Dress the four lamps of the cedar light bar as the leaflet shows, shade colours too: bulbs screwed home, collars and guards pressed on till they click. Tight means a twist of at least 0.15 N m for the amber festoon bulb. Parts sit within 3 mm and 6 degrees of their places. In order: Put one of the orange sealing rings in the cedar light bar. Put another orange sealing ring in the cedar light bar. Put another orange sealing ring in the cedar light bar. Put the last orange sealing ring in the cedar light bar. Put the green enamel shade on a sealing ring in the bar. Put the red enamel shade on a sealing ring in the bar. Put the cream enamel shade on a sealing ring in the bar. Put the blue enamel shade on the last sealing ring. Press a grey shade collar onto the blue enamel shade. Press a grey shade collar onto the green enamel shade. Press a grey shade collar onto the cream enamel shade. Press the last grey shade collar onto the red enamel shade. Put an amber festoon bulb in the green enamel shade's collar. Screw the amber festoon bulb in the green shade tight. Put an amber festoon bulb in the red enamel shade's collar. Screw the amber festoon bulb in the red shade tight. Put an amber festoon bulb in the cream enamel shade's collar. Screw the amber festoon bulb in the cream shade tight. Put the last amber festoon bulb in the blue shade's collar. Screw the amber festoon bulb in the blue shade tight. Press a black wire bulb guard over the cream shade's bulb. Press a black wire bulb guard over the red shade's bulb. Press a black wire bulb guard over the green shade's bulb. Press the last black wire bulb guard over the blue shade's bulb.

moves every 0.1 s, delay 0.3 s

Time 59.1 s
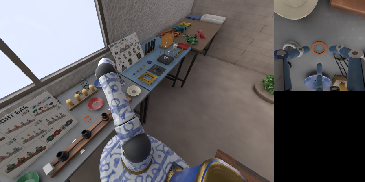C549 R454682421499600500416499446061t500462640i533519640m467519640e467579351

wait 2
R499505499500500499500
R498512499
R498516500
R499517500
R500512500
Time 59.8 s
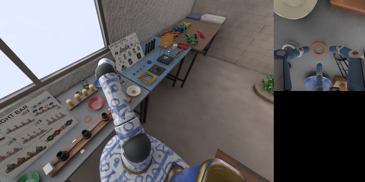C549 R454684421500600500416500446061t500462640i533519640m467519640e467581352

R501507500
R501505500
R500506500
hold
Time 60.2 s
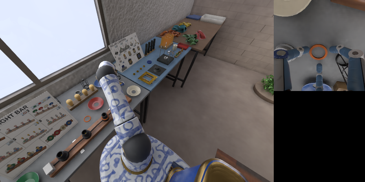C549 R453690421500600500416500446061t500462640i533519640m467519640e466584353

hold
R500503500502500498500t500501498i497499497m502499497
R499505500503500496500t500504494i495498494m504498494
R499505500
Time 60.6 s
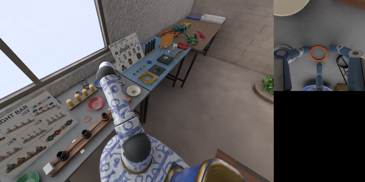C549 R453691421500600500416500446061t500462640i533519640m467519640e466585353

R500504500t500503496i495497495m504497495
Rt500502498i496498497m504497497
Ri496497499m504497499
Rt500502499i499499500m501499500
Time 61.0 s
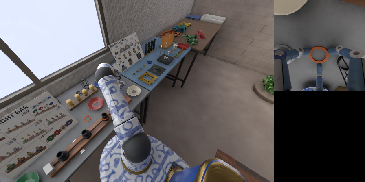C549 R453692421503600502416504446051t500466635i528517634m471517634e464586352

Rt500500502i499499499
R500499500t500499503m501500499
hold
R500499500
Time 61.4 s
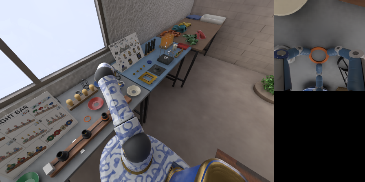C549 R453693421504600502416504446048t500466634i527515633m472515633e464585352

Rt500502498i497499500m502499499
Rt500502498
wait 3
R500499500
hold
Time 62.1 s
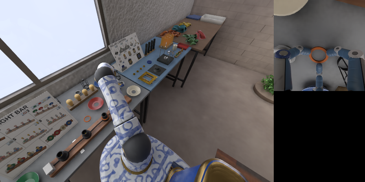C549 R453692421504600502416504446046t500467635i525515632m474515632e464585352

R500498500
R500497500
R500496500
R500494499
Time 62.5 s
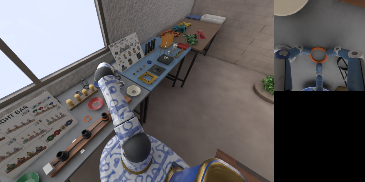C549 R453692421504600502416504446045t500467635i524514632m474515632e464585352

R500491499
R501484498
R502477496
R504470490
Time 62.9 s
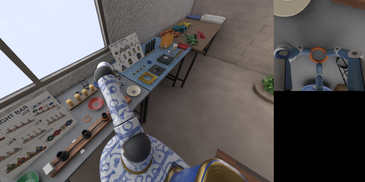C549 R453689421503600502416504446045t500467635i524514632m474515632e464583351

R506465483
R508464474
R509467465499501500500e501459470
R507475455499502499500e500461466
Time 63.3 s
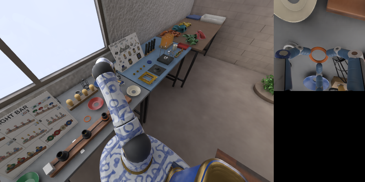C549 R455677416503600503416504446045t500467635i524514632m474515632e466572346

R504484448499502499500e501464465
R499491446499502500500e501469465
R494495446499503500500t500501499i499499500m502499500
R487497446499503499500
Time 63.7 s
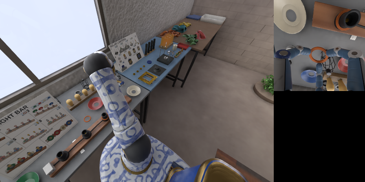C549 R458666398504600503415505447045t500467635i524514632m474515632e467555332

R482497446499503499500
R478496448499503500500
R475496450498503500500
R472497452498502500500
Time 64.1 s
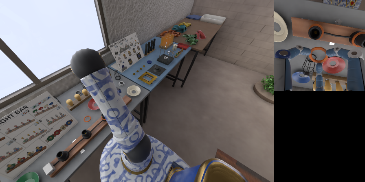C549 R453664375504600503413505451044t500467634i524514633m474515633e466545317

R470497453499502500500
R469496453499503500500
R469496453499503500500e494496472
R469497453499503500500
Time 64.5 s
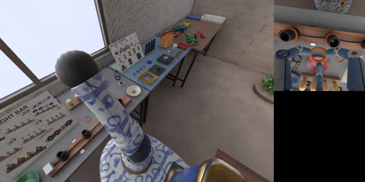C549 R442663355504600502411505454044t500467634i524514633m475514633e466540305

R470497453
R473496454499502501500i498499499
R476497456
R481501462
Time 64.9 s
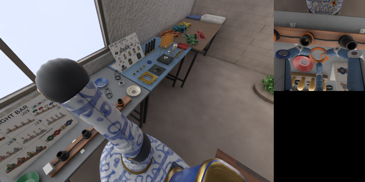C549 R429661335505600502410505458044t500467634i524514633m475514633e464538293

R486504470
R492508480
R496510489i499499499
R498508495
